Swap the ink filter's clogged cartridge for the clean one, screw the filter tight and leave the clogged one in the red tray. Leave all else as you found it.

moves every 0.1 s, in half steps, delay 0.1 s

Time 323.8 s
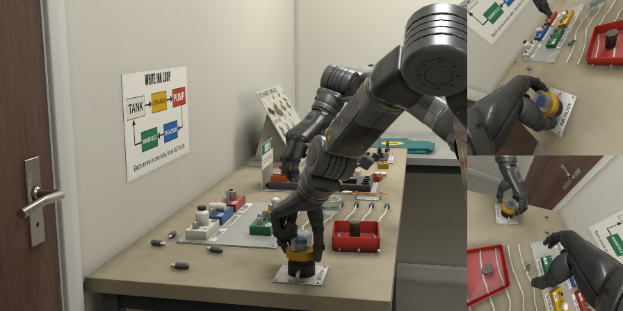C510 R539569610500600500417500445080t515499625i524594625m506594626r490540566l478539560e605525688 L529595551506600504559500420061t515491624i524416625m506415626r490460566l479461560e567501471

L502498500500458500500e488520488
L500498500500458500500e482532482
L500496498500458502500e478536486
L500498498500444502500e472532501
L502498500500418500500e461524529
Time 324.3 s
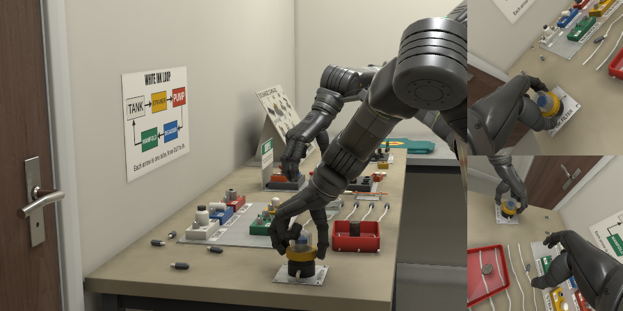C510 R539569610500600500417500445080t515499625i524594625m506594626r490540566l478539560e605526688 L528594551503600505586500449061t515491624i524416625m506415626r490460566l479461560e564505469

L504498500502396500500
L504498500500384500500
L502498500500384500500
L504500500500384500500e475490619
L504500500500382500500
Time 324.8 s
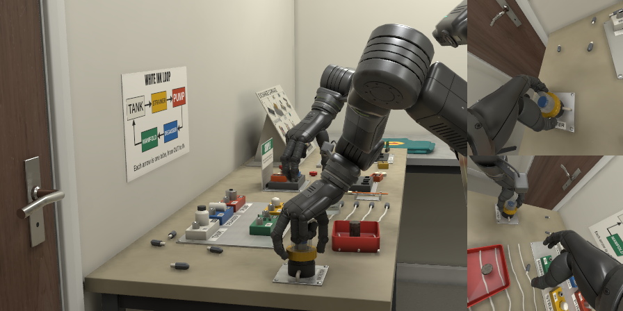C510 R539569611500600500417500445080t515499625i524594625m506594626r490540566l478539560e605525688 L528594551497600507592500538061t515491624i524416625m506415626r490460566l479461560e555507487

L504498500498382500500e470528583
L502500500498392498500
L502500498500406498500
L502498498500420500500e499504546
L504498498500436500500e523468557
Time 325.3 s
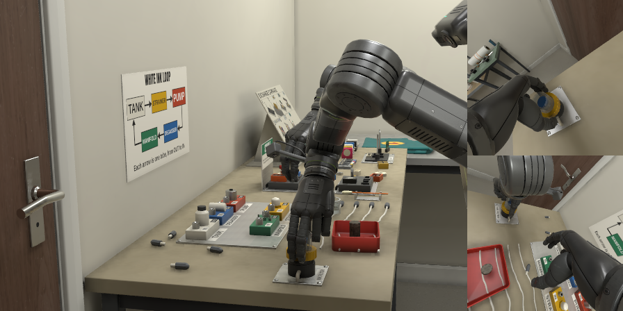C510 R539570611500600500417500445080t515499625i524594625m506594626r490540566l478539560e605525688 L528594551494600501523500597061t515491624i524416625m506415626r490460566l479461560e549512506

L502496498500464500500e525466545
L500496498
hold
hold
L502498498500506500500t500499500i500502500m500502500
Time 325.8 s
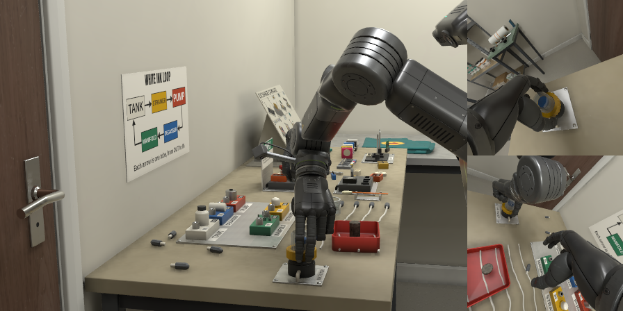C510 R539569611500600500417500445080t515499625i524594625m506594626r490540566l478539560e605525688 L528594551494600499501501600061t515491624i524416625m506415626r490460566l479461560e552507514

L504498500500512500500t500495500i500505500m500505500
L502498498500516500500m500505500
L502498496500516500500t500495500i500505500m500505500
L500498498500518500500t500501500i500499500m500505500
L500498498500526500500t500494499i500503499m500503499
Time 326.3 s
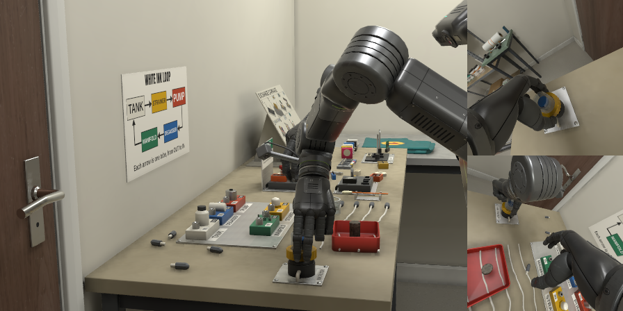C510 R539569611500600500417500445080t515499625i524594625m506594626r490540566l478539560e605525688 L529594551494600500512501599053t516489625i524420626m506420626r490460566l479461560e553507513

L502498498502558500500t500479497i499510499m500509498r500500498l500499498e497500464
L502498498502594500500t502466492i499517497m500515495r500500497l500500497e486518426
L500498496502614500500t502463491i498519497m500518495r500500497
L500498496500618502500t502462490i498521496m500520494r500500497l501500497
L500496498500618502500r500500497
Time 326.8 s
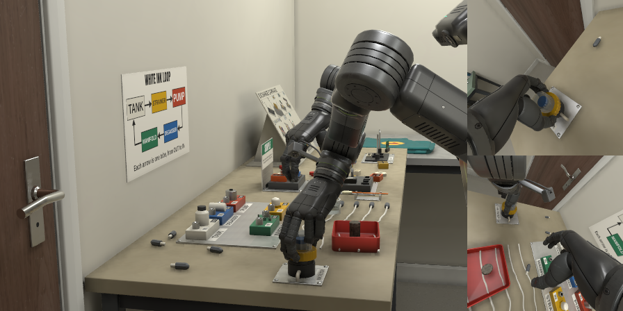C510 R539569610500600500417500445080t515499625i524594625m506594626r490540566l478539560e605525688 L528595551496600505572500569050t516486624i524421625m506422625r490460563l479461557e551508500

L500498500500618500500r500500497l501499498e521514384
L500498500500618500500t503462489r500500497l500500498
L502498500500614500500e531534383
L502498500502606500500r500499497l500500498e534530401
L502498500502594500500
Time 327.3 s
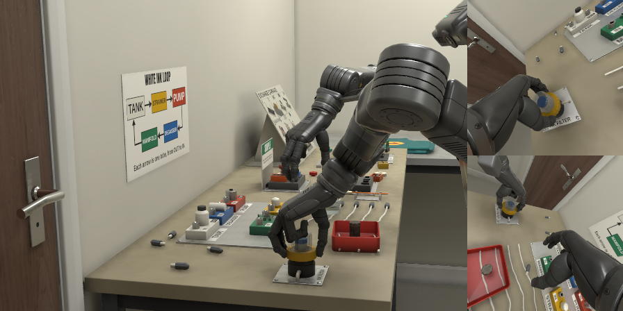C510 R539569610500600500417500445080t515499625i524594625m506594626r490540566l478539560e605526688 L528595551501600506599500483050t515486624i524421625m506422625r490460559l479460554e557513472

L504498500500584500500
L504498500500576500500r499499499l500499499
L504498500500568500500
L502498500500562498500e491550476
L502498500500564498500r500499499l500499499e481584470
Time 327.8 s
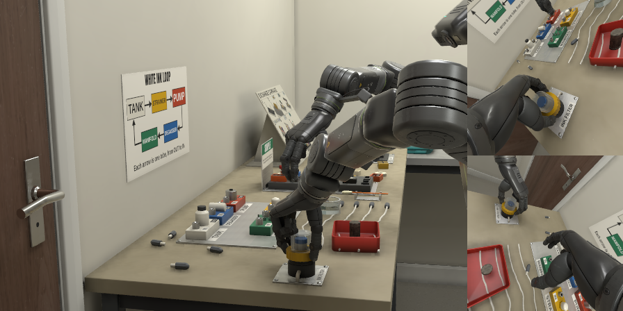C510 R539569610500600500417500445080t515499625i524594625m506594626r490540566l478539560e605525688 L528595551504600504562500421049t514485624i524421625m506421625r490459557l478459552e562518460

L502498498500570498500
L504498500500576498500
L504498500500584498500
L504498500500598498500
L504498500500610500500
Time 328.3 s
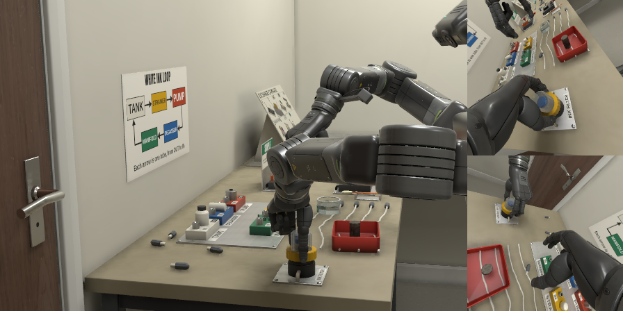C510 R539569610500600500417500445080t515499625i524594625m506594626r490540566l478539560e605525688 L528595551507600500496500400049t515485624i524421625m506421625r490458556l478458551e556536457

L504498500500618500500e444532585
L504498500500618500500
L504498498498620500500t505463489r500499500e454508607
L504498498498620500500
L504498498498618500500e472498603
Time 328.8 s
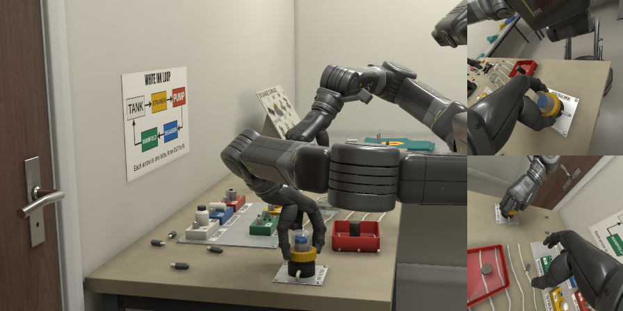C510 R539569610500600500417500445080t515499625i524594625m506594626r490540566l478539560e605525688 L528595551504600495418500443050t514486624i524421625m506421625r490458556l478458551e543544478

L504498496500618500500e482482594
L504498496498620500500e494446592
L502496496498600500500e504436572
L502496496498558500500
L500496496500520500500
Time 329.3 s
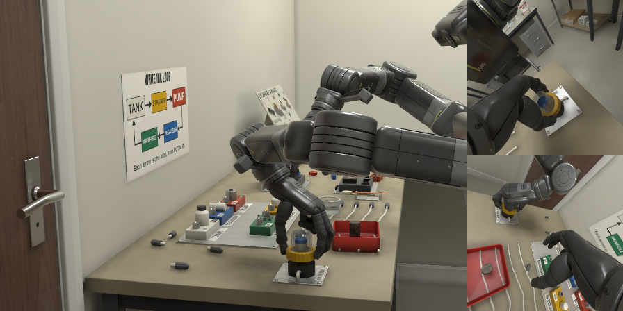C510 R539569611500600500417500445080t515499625i524594625m506594626r490540566l478539560e605525688 L528595552498600494410501544050t516486624i524421625m506422625r490457556l478458551e540536500

hold
L500496496
L502498498500500500500
hold
hold
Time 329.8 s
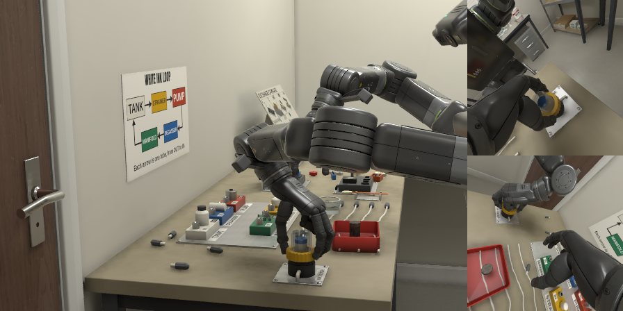C510 R539569611500600500417500445080t515499625i524594625m506594626r490540566l478539560e605525688 L528595552498600494412501548050t516486624i524421625m506422625r490457556l478458551e540535502

hold
Lt503464491i498519497m500518495
L500498496500506500500t501482497i499509499m500509498
L500496496500510502500t500501500i500499500m500501500
L500496496500502502500m500499500
L500496496500488500500t500501500i500499500m500499500
L500498496500464500500t500501500i500498500m500498500
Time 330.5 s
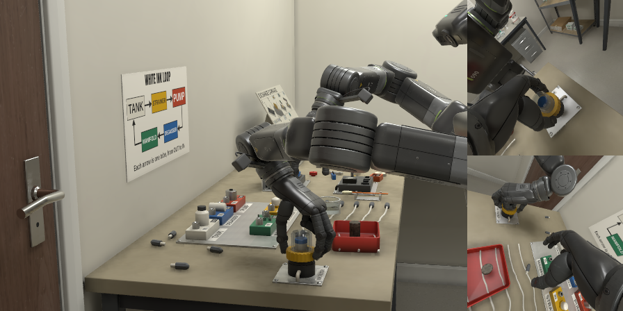C510 R539569611500600500417500445080t515499625i524594625m506594626r490540566l478539560e605525688 L528595552497600494414500550054t516488624i524419625m506420626r490457556l478458551e540535502

L500498498502440500500t501502500i500497500m500497500e501504472
L500498498502412500500t501506500i500494500m500494500r500500503l500501501
L500498498500394500500t500503500i500497500r500500504l501502505e509498434
L502498498500386500500t499501500i499500500m501499500r500501503l500501504
L502498498502384502500t499498500i500502500r500502506l500501503e526490405
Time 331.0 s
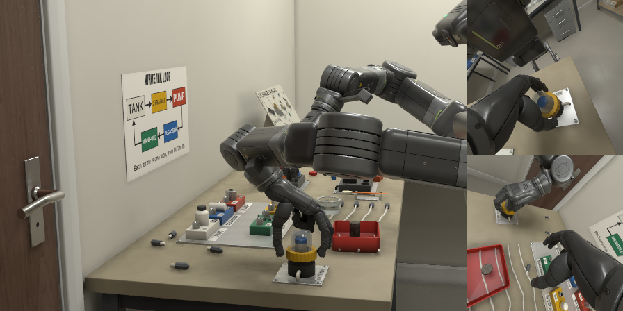C510 R539569611500600500417500445080t515499625i524594625m506594626r490540566l478539560e605525688 L528595551500600493400500503063t516492624i524415625m506415626r490457558l478459551e541536492

L502498498502384502500i500501500l500500502
L502496496502382500500r500500503e544478401
L502498496502382500500r500500502l501500502
Re498502500 L502498498502384502500e556458423
L502498498502390502500l500500502
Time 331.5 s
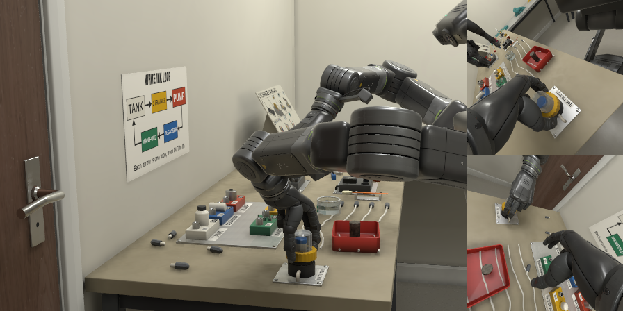C510 R539569610500600500417500445080t515499625i524594625m506594626r490540566l478539560e605525688 L528595551506600496454500411061t515491624i524416625m507415626r490459564l478460557e550531468

L502496500502396500500r500501501l500500502e553420475
L502496500502418500500
L504496500502442500500
L502498500500460500500
L502498500500464500500
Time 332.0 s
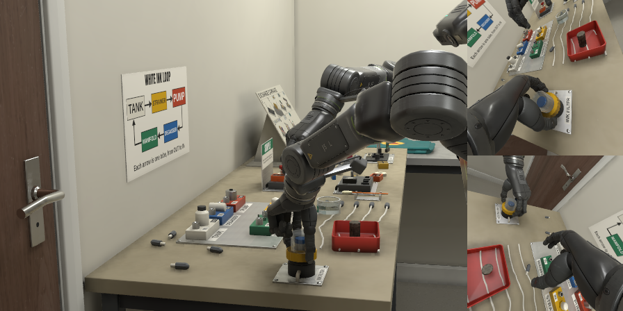C510 R539569610500600500417500445080t515499625i524594625m506594626r490540566l478539560e605525688 L528595551506600503532500405061t515491624i524416625m507415626r490460566l478461559e562514463

L502498498500464502500e523432551
L502498498500464502500e519452536
L504498498500464500500e510476520
L502498498500462498500e504490510
L502496500500460500500e498502500
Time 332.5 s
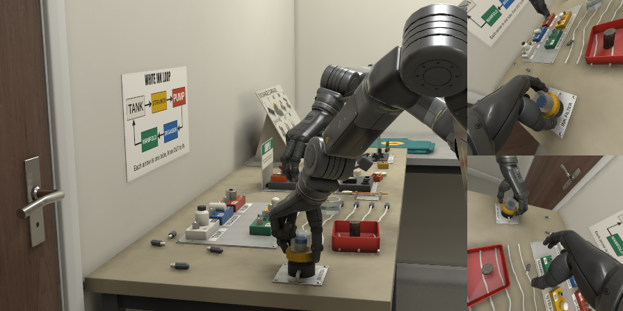C510 R539570611500600500417500445080t515499625i524594625m506594626r490540566l478539560e605525688 L528595551505600504559500420061t515491624i524416625m507415626r490460566l478461559e566501472

L502498500500460500500e488522488
L500498500500458500500e480534480
L500498498500458500500e478536484
L500498498500446502500e472536499
L502498500500420502500e461528527
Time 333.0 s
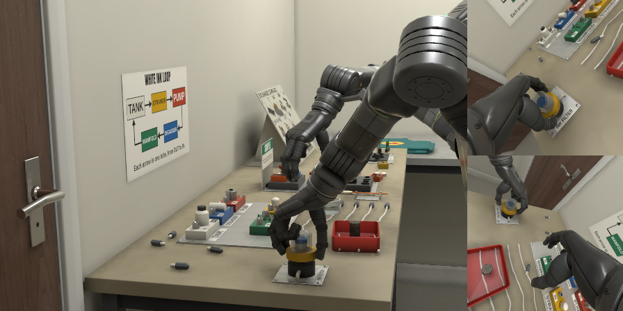C510 R539569610500600500417500445080t515499625i524594625m506594626r490540566l478539560e605525688 L528595551504600505584500445061t515491624i524416625m507415626r490460566l478461559e564506469

L502496500502398500500
L504498500502386500500
L504498500500384500500
L504500502498384500500e475488621
L502500500498382500500
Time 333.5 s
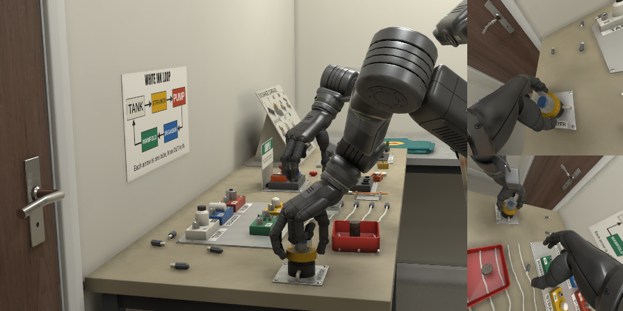C510 R539569610500600500417500445080t515499625i524594625m506594626r490540566l478539560e605525688 L528595551498600507596500527061t515491624i524416625m507415626r490460566l478461559e555508486

L502500500500382500500e470530585
L504498498500388498500
L504500496500402498500
L502498498498416500500e499504554
L502498500498434500500e525466565
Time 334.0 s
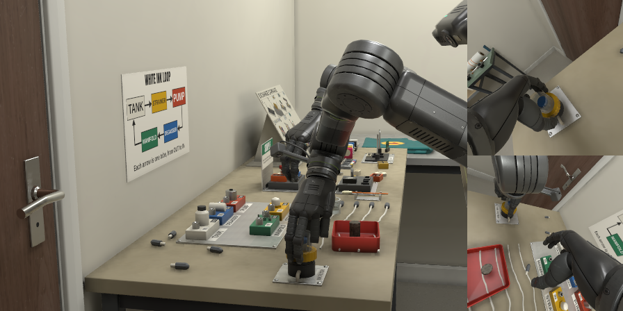C510 R539569611500600500417500445080t515499625i524594625m506594626r490540566l478539560e605525688 L528595551494600502531500595061t515491624i524416625m507415626r490460566l478461559e549513506

L502498500500462500500e529460549
hold
hold
hold
L500498498500506500500t500499500i500502500m500502500
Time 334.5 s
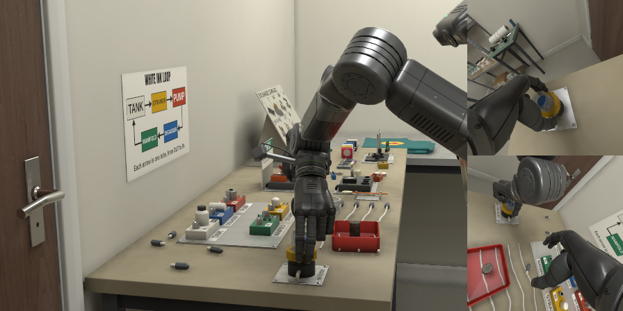C510 R539569611500600500417500445080t515499625i524594625m506594626r490540566l478539560e605525688 L528595551494600499500501600061t515491624i524416625m507415626r490460566l478461559e552507515

L502496500500512500500t500495500i500505500m500505500
L502496498500516500500m500505500
L502498498500516500500t500495500i500505500m500506500
L502498498502518500500t500495500i500503500m500503499
L502498498502524500500t501480497i499509499m499509497r500500498l500500498
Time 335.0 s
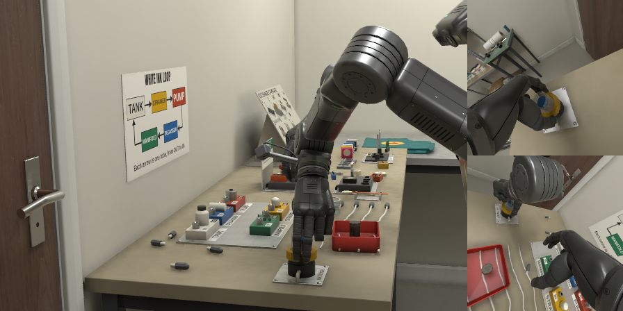C510 R539569611500600500417500445080t515499625i524594625m506594626r490540566l478539560e605525688 L528595551494600500510501599054t515488625i524419626m507419626r490460566l478461559e553507514

L500500498500556500500t502467492i498516497m499515495r500500497e493506464
L500498496500590500500t502463490i498519497m499518495r500500497l501500497e484522432
L500498496500608500500t502463489i499521496m500519495r500500497
L500498496502610502500r500500497l501499498
L500498498500612502500r500500497l500499498
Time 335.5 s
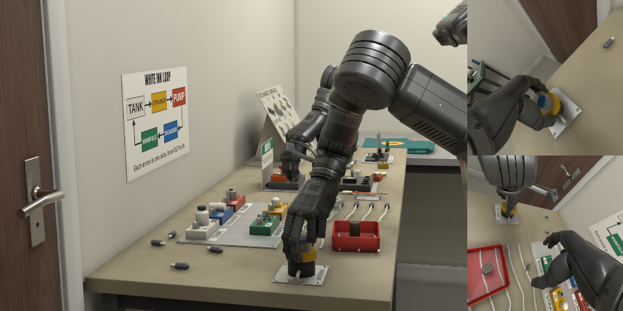C510 R539569611500600500417500445080t515499625i524594625m506594626r490540566l478539560e605525688 L528595551495600503554500584050t516485624i523420625m505421625r490460563l479460557e551509502

L500498498500610500500t502462489r500500497l500500498
L500496498500610500500r500500497l500500498e525516387
L500496498500610500500
L500498498500608502500r500499498l500499498e534526397
L500498498500602500500
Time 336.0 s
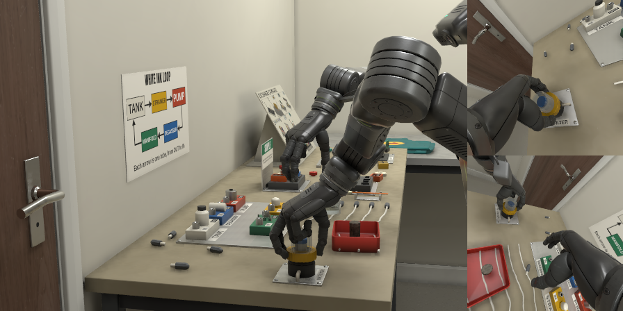C510 R539569610500600500417500445080t515499625i524594625m506594626r490540566l478539560e605525688 L528595551501600506600500493050t515486624i524421625m506421625r490460558l479460553e556512475

L500498500500588500500
L500498500502572500500t503463489r499499499l500499499
L502498500502564500500
L500496500500562500500e501528476
L500496500500564500500r500498499e489564470
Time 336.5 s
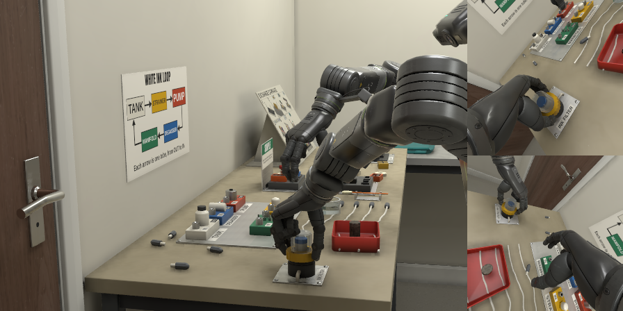C510 R539569610500600500417500445080t515499625i524594625m506594626r490540566l478539560e605525688 L528595551505600505568500427050t514485624i524421625m506421625r490459557l478458551e562517460

L502496500500564500500e479592472
L502496500500568502500e476596481
L502496500500578502500e468602501
L502496500500592500500
L502496500500602500500
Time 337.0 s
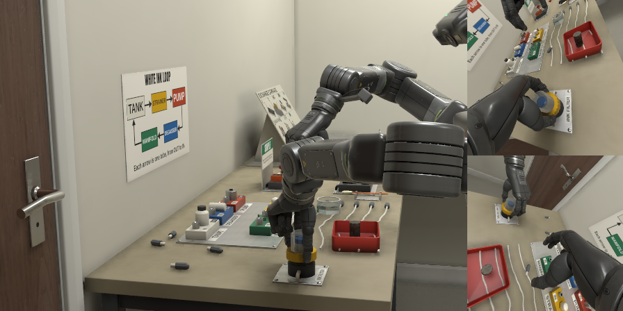C510 R539569610500600500417500445080t515499625i524594625m506594626r490540566l478539560e605525688 L528595551506600501516500401050t514486624i524421625m506421625r490457556l478458551e557537456

L502496500500610500500
L502496500500602500500
L504496500500588500500e462514571
L504496500500576500500
L504496498500572500500e475498563
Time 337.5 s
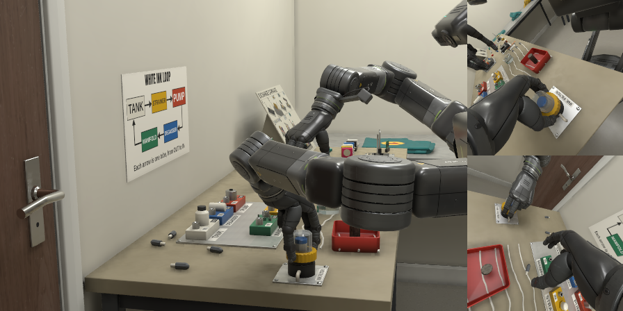C510 R539569611500600500417500445080t515499625i524594625m506594626r490540566l478539560e605525688 L528595551506600496436501423050t515485624i524421625m506421625r490457556l478458551e546548471

L504496498500570500500
L504496498500570502500e481486564
L504496496498572502500
L504496494498572502500
L502496494498562500500t494462489m502516495e491490550
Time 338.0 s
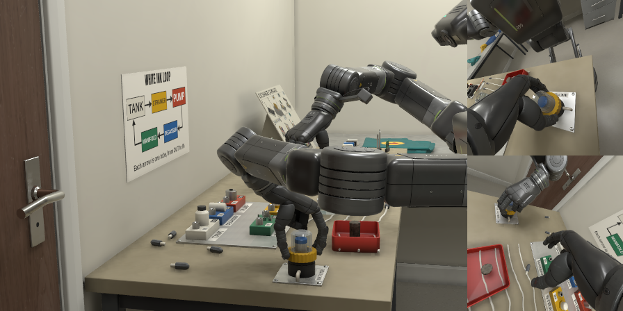C510 R539569611500600500417500445080t515499625i524594625m506594626r490540566l478539560e605525688 L528595552503600495405501469049t521486624i523420625m505423625r490457556l478458551e540547486

L502498496500488500500
Lt489462489i498520496m503515496
hold
hold
R502498502
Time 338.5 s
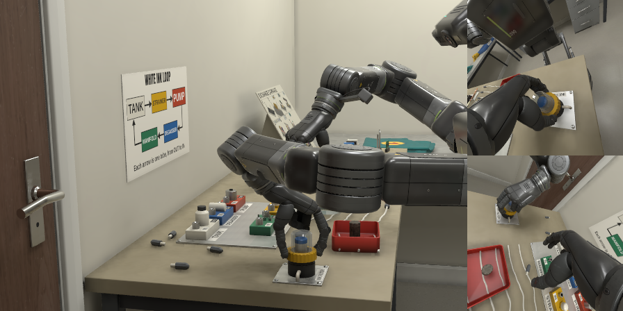C510 R539569610500600500417500445080t515499625i524594625m506594626r490540566l478539560e605525688 L528595551502600495402501480049t517485624i524421625m505421625r490457556l478458551e540547487

Lt497472494i498515498m501514497
Lt498490499i499505500m501505499
L502496498t500501500i500499500m500499500
L502494498i500499500m500498500
L502492498t499501500i500498500m500498500
L502488500t499501500i500498500m500498500
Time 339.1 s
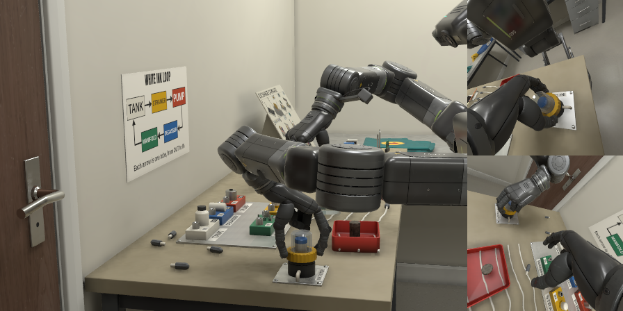C510 R539569611500600500417500445080t515499625i524594625m506594626r490540566l478539560e605525688 L528595552502600494402501481054t518488625i524419626m505420626r490457556l478458551e540546488

L502482500t499505500i500494500m500495500r500501501l500501501
L502466498t498511499i500490500m501490500r500501502l500500503
L502448498t498513500i500486500m501486500r500502506l500501504
L502428498t499514500i499487501m501484500r500501504l501503504
L502416498t499514499i500487499m500484500r500503504l501502505
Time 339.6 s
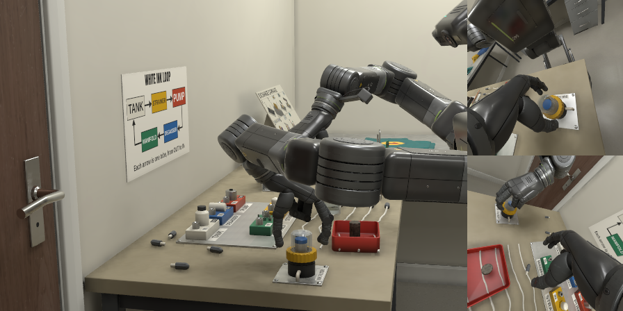C510 R539569611500600500417500445080t515499625i524594625m506594626r490540566l478539560e605525688 L528588552502600494402500481075t516499624i524408626m506409626r490458559l478459554e540544488

L502408498i500491498r500502503e506454512
L504412498r500501503e508452512
L504424498l500500502
L502444498
L500470498i500497499r500499501
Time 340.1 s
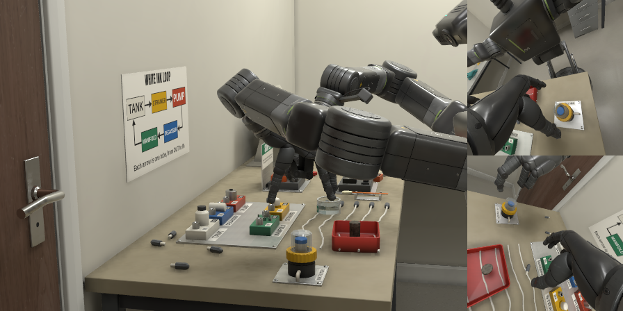C510 R539569611500600500417500445080t515499625i524594625m506594626r490540566l478539560e605525688 L528569552501600494402500481096t515512623i524397625m506393626r490461564l479461559e542533490

L502488498r500499501
Lr500499501
hold
hold
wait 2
L502498500
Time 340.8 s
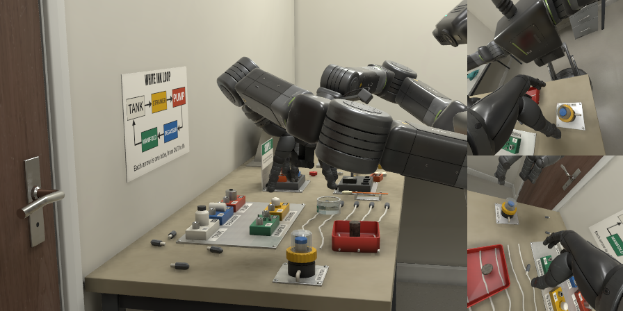C510 R539569611500600500417500445080t515499625i524594625m506594626r490540566l478539560e605525688 L529563552502600494402500481096t515512623i524395625m506393626r490460566l478461560e542532491

hold
hold
hold
hold
hold
hold
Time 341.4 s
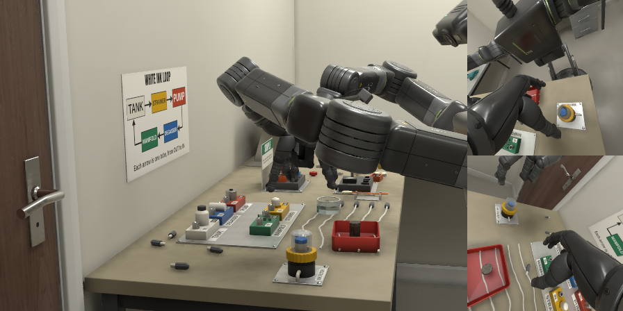C510 R539569611500600500417500445080t515499625i524594625m506594626r490540566l478539560e605525688 L529563552502600494402500481096t515512623i524395625m506393626r490460566l478461560e542532491

hold
hold
hold
hold
hold
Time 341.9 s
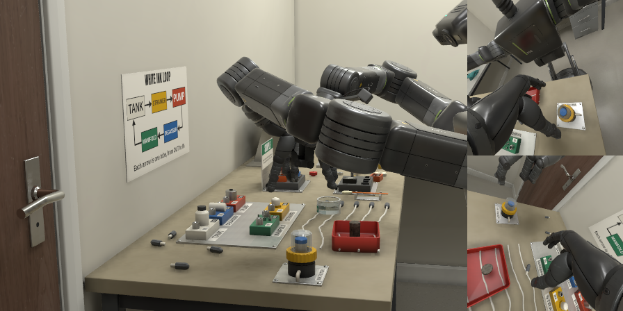C510 R539569611500600500417500445080t515499625i524594625m506594626r490540566l478539560e605525688 L529563552502600494402500481096t515512623i524395625m506393626r490460566l478461560e542532491

done
